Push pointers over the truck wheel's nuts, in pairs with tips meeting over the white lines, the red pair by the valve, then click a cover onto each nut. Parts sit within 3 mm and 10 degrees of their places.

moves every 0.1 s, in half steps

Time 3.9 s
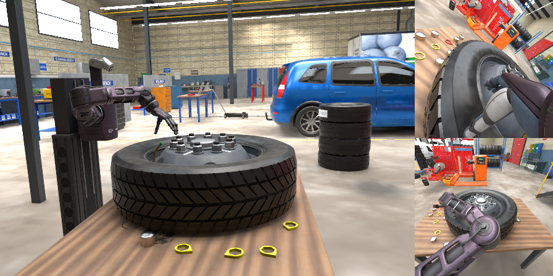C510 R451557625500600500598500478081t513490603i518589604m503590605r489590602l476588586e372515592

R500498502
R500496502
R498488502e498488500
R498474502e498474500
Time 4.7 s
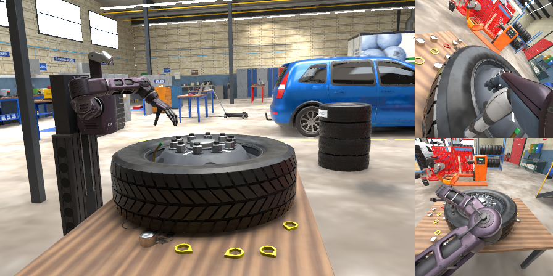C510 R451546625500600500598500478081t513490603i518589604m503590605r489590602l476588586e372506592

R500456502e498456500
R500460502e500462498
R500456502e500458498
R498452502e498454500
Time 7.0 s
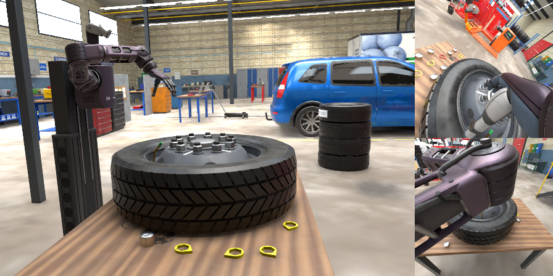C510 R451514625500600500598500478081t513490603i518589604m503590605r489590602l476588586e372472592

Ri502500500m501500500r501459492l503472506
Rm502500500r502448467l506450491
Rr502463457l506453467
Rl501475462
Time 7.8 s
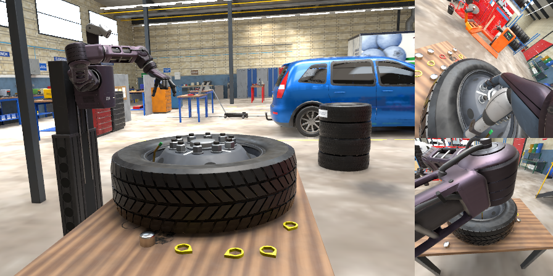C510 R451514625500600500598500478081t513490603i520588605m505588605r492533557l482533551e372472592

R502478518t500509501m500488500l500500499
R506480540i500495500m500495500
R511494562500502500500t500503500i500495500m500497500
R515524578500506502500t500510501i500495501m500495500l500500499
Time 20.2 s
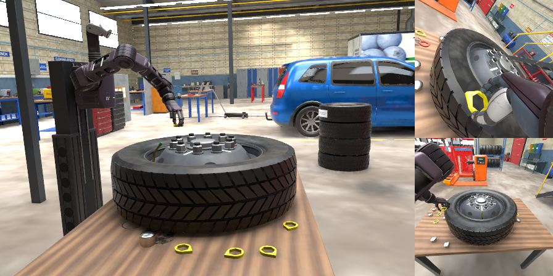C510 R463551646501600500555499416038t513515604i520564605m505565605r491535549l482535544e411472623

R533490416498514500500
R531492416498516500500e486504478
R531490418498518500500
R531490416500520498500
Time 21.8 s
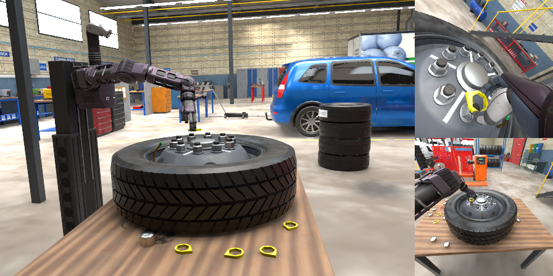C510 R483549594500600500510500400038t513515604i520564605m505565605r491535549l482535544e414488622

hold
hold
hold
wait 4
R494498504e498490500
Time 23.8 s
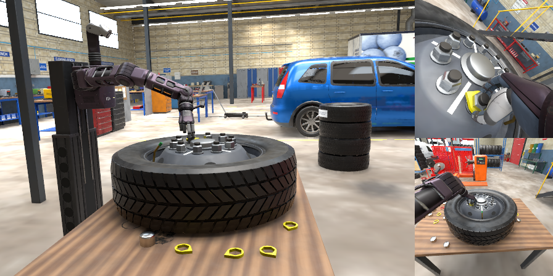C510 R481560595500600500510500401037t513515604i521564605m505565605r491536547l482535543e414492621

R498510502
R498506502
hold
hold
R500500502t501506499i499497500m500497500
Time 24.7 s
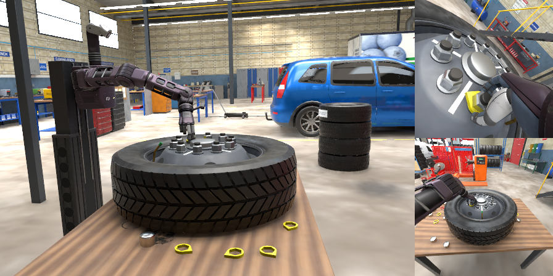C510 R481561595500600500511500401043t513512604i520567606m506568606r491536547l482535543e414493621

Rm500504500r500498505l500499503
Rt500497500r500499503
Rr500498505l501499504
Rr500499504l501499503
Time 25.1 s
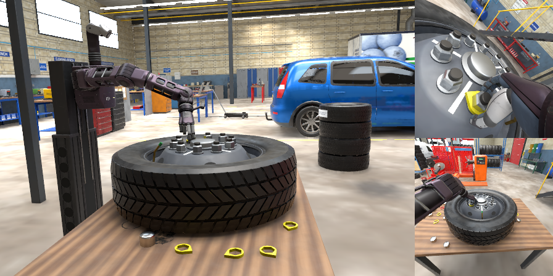C510 R481561595500600500510500401051t513508604i521571605m506571605r492534552l482533547e414492621

R498492502r500499504l501499503
R498482502i499500500
R498468504l500500501
R498454504l500500501
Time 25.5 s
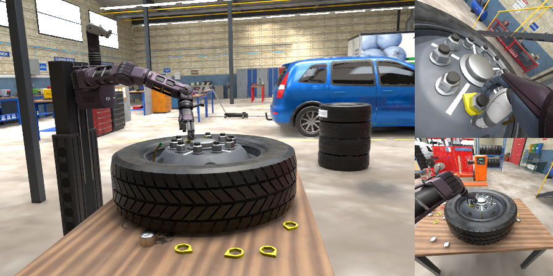C510 R481557595500600500511500401051t513508604i520571605m506571605r492534555l482533550e413491620

R500444502
R498442502e496462500
R498452504e496466502
R500462504e496480500
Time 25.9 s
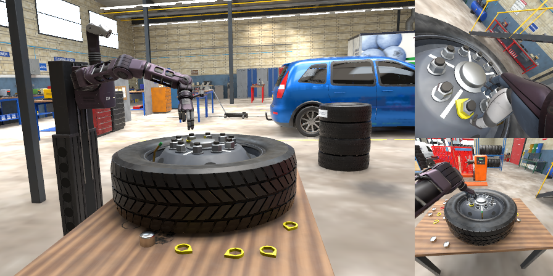C510 R481546595500600500511500401051t513508604i520571605m506571605r492534555l482533550e412483619

R498476502e500492498
R498484500
hold
hold
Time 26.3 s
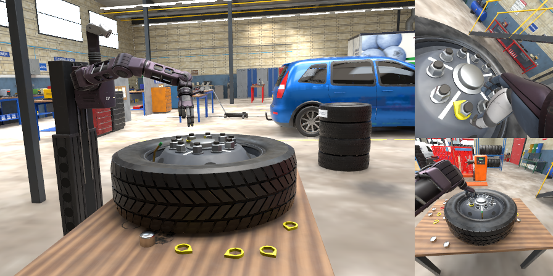C510 R481544595500600500510500401051t513508604i520571605m506571605r492534555l482533550e411482619

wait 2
B500499500
B502495500
B504490500
R500498500 B506484501
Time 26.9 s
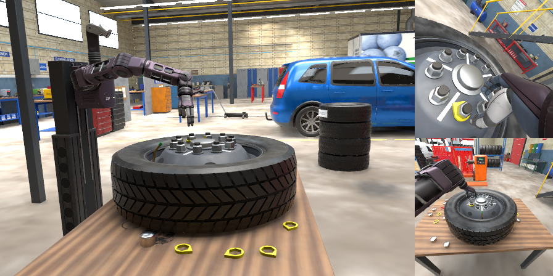C510 R481543594500600500511500401051t513508604i520571605m506571605r492534555l482533550e412482617

B507478501
B509472501
B511467501
B513463501
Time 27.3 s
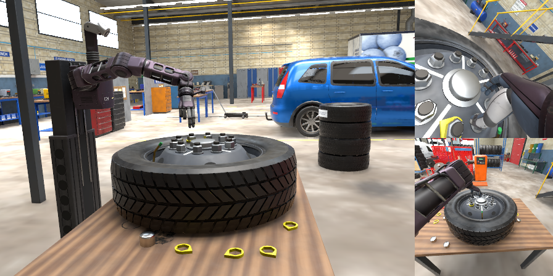C510 R482543582500600500511500401051t513508604i520571605m506571605r492534555l482533550e413482606

B515458501
B516453502
B517450502
B518445502
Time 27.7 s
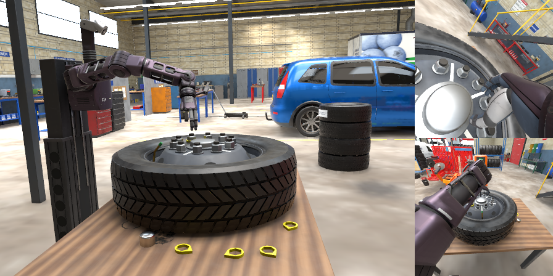C510 R485544563500600500511500401051t513508604i520571605m506571605r492534555l482533550e416482587

B520442502
B521439502
B522436502
B522435502
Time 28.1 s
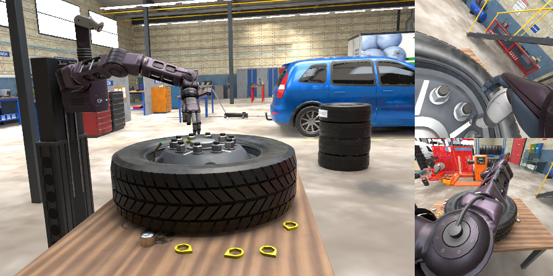C510 R489544538500600500512500401051t513508604i520571605m506571605r492534555l482533550e420482561

B523433502
B524432502
B524431502
B523431503
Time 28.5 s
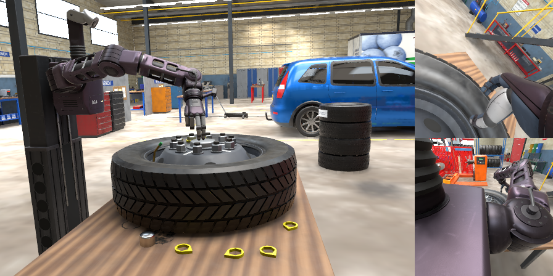C510 R494544509500600500512500401051t513508604i520571605m506571605r492534555l482533550e424482532

B523432503
B524432502
B523433502
B523434502
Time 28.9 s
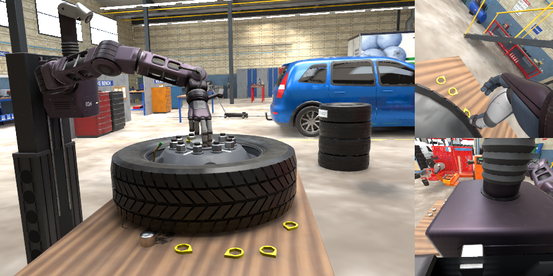C510 R498543484500600500513500401051t513508604i520571605m506571605r492534555l482533550e429482503

B521438502
B521439502
B520442502
B519446502
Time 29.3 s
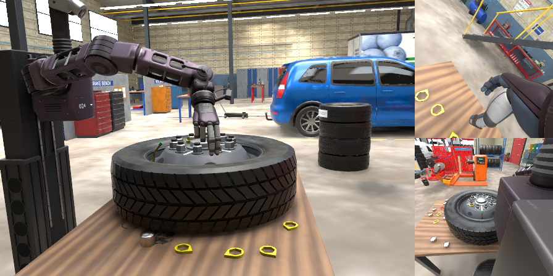C510 R503544455500600500514500401051t513508604i520571605m506571605r492534555l482533550e433482477

B517450502
B515454502
B514458501
B513463501
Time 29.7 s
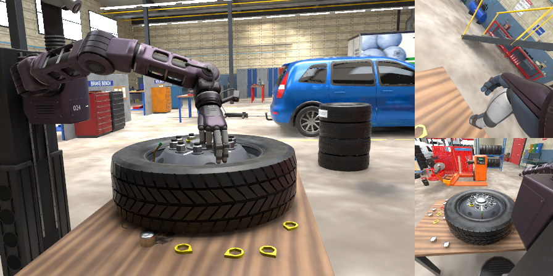C510 R506543435500600500514500401051t513508604i520571605m506571605r492534555l482533550e436482457

B511468501
B509473501
B507478501
B506484501
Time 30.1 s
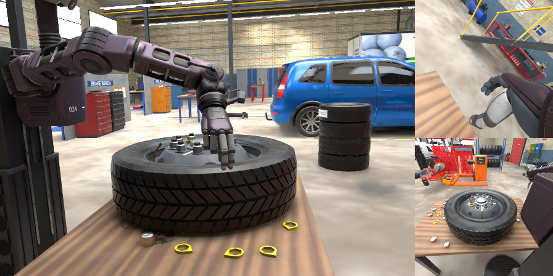C510 R508544423500600500514500401051t513508604i520571605m506571605r492534555l482533550e438482445

B504490500
hold
hold
hold
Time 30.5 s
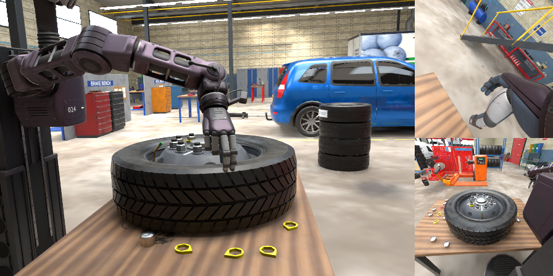C510 R509544421500600500514500401051t513508604i520571605m506571605r492534555l482533550e439482442

R498490504500496500500
R498484504500490500500
R496482508500482500500
R496486512500476500500
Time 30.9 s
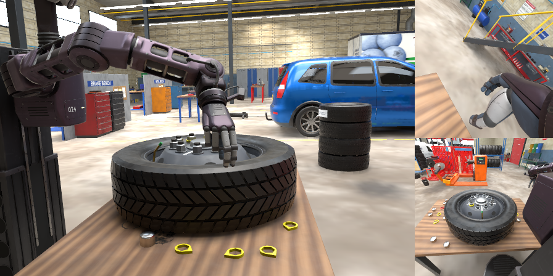C510 R509542422500600500519500402051t513508604i520571605m506571605r492534555l482533550e437480441

R496488516500470500500
R496490518500466500500t500498500i500502500m500502500
R496492518502462500500
R494496518502462500500
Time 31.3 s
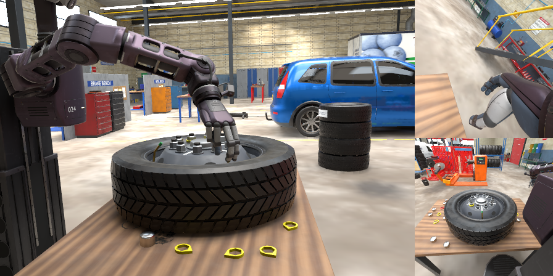C510 R508540425500600500543500410053t513507604i520572605m506572605r492534555l482533550e433477436

R494498520500462500500e472502468
R496498520500462500500e476514468
R496500520500462500500e476518468
R496500518502462500500
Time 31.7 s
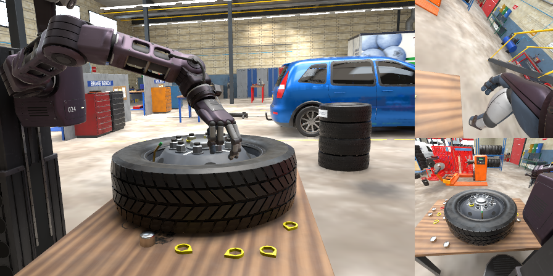C510 R508539428500600500566500424054t513506604i520573605m506573605r492534555l482533550e428478430

R494500520502462500500
R494500520500462500500
R494502522500460498500
R494504522500462500500
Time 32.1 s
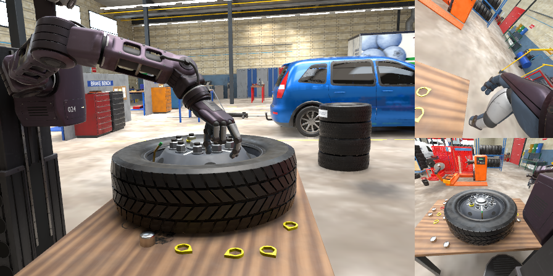C510 R507540432500600500583500445054t513506604i520573605m506573605r492534555l482533550e424479426

R492504522500462500500
R490506524500462500500
R488508526502462500500
R486512528502462500500e486504488
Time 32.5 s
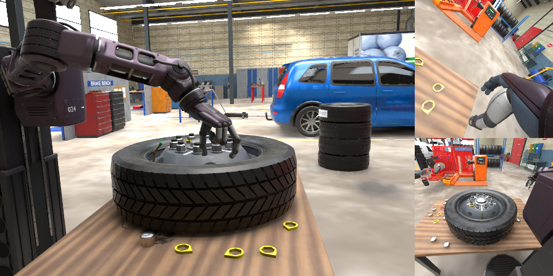C510 R505541436500600500595500469054t513506604i520573605m506573605r492534555l482533550e421481422

R482516532500462500500
R478524536500462500500
R474532538500462500500
R472542538500462500500
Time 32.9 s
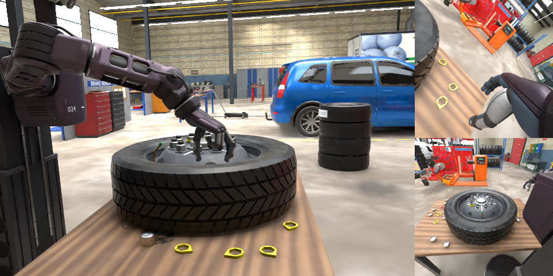C510 R502546443499600500600501495054t513506604i520573605m506573605r492534555l482533550e418483420

R468548536500462500500
R468552534500462500500
R470554532500462500500
R470556532500462500500
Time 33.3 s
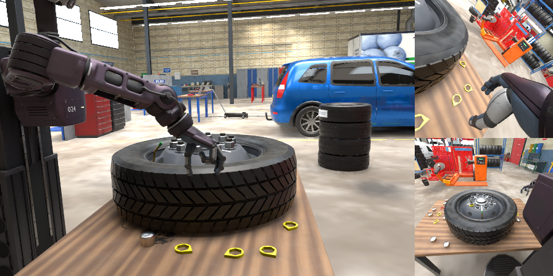C510 R496557450500600499597500523054t513506604i520573605m506573605r492534555l482533550e417488418

R468558530500462500500
R468560528500462500500e500526500
R468562526502462500500e504530502
R470562526502462500500
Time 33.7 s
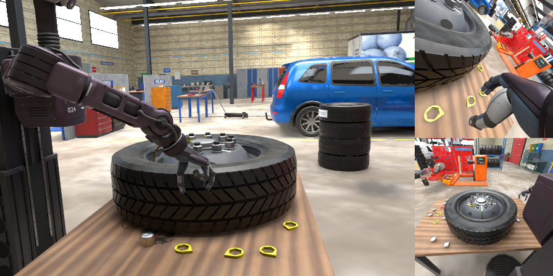C510 R490569455500600500588500548054t513506604i520573605m506573605r492534555l482533550e417494418

R468566526500462500500
R468570528500460500500
R468578528500460500500
R470584526500462498500
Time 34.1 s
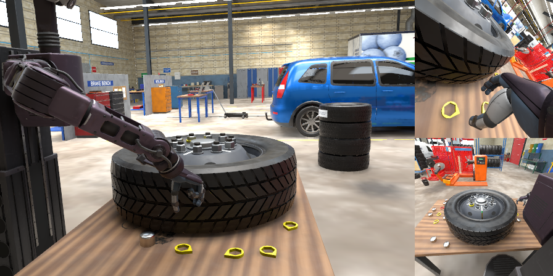C510 R484584460499600500572500569054t513506604i520573605m506573605r492534555l482533550e417505419

R474580520500470498500
R482568514500478498500
R490554510500486500500
R494538506
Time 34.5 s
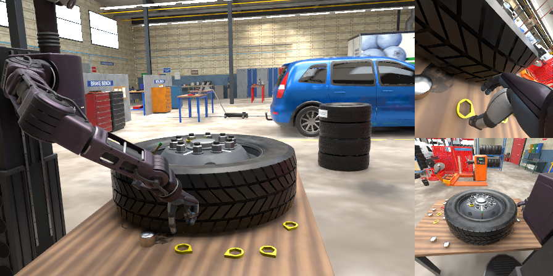C510 R480598463500600500559500581054t513506604i520573605m506573605r492534555l482533550e417518423

R498522504
R498512502
hold
R498502502
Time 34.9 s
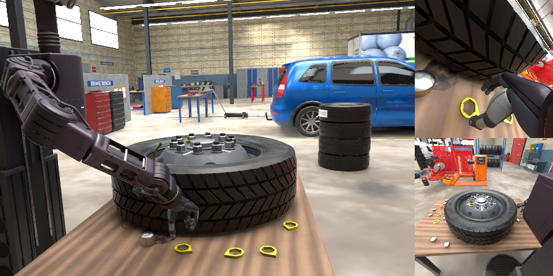C510 R480602463500600500559500581054t513506604i520573605m506573605r492534555l482533550e417520424

hold
hold
R500498502
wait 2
R502512502
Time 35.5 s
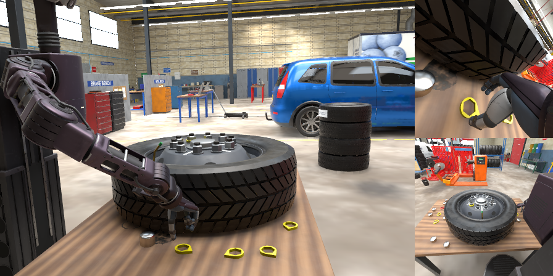C510 R480602463500600500559500581054t513506604i520573605m506573605r492534555l482533550e417521424

R502524504e508514512
R502536504498500500500
R502538502498502498500
R500538502
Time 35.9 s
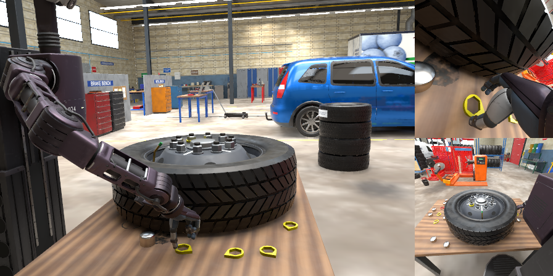C510 R481608464500600500559500581054t513506604i520573605m506573605r492534555l482533550e418525427

R498532502t500506500i500493500m500494500
R498520502t500512500i500487500m500488500
R498512502t500512500i500487500m500488500
Rt500511500i500490500m500489500
